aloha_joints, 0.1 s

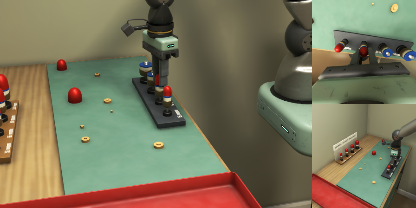R joints 16 13 14 123 -5 45 167, 440 -23 957, 0 0 -100, 24 -97 0, 25. Torso joints 497. Camera 739 1160 1435, -22 -89 -41, -97 24 -1
[0.282, 0.227, 0.250, 2.140, -0.082, 0.783, 2.921, 0.23, 0.497]

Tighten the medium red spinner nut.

[0.283, 0.228, 0.252, 2.139, -0.081, 0.783, 2.919, 0.00, 0.497]
